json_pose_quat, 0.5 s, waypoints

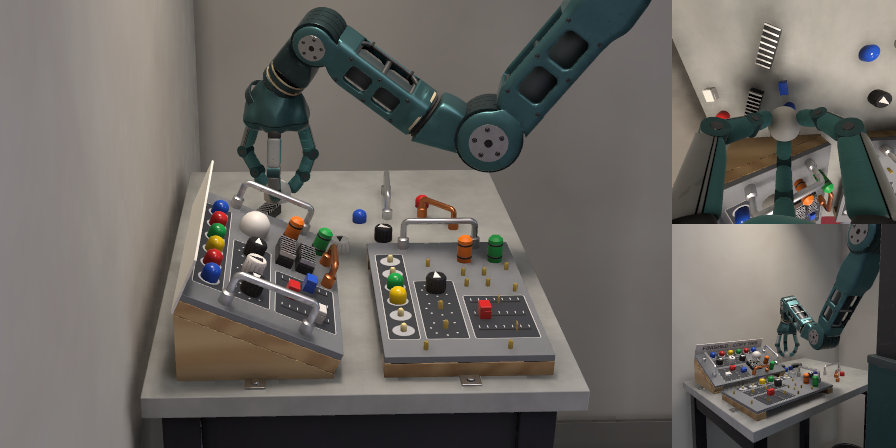R 565 85 947, 1 0 -100, -98 18 -1, 31, tips 0 -24 152, 21 12 152, -20 12 152. Base. Camera -84 1463 1546, 34 -85 -40, -93 -38 1
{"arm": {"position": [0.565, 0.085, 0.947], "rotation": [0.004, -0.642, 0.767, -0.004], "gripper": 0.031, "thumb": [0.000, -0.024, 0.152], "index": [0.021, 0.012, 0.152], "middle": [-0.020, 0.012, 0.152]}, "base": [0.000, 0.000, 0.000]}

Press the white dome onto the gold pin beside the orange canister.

{"arm": {"position": [0.398, 0.129, 0.962], "rotation": [-0.001, -0.729, 0.685, -0.003], "gripper": 0.016, "thumb": [0.000, -0.009, 0.145], "index": [0.001, 0.001, 0.141], "middle": [-0.002, 0.002, 0.142]}}
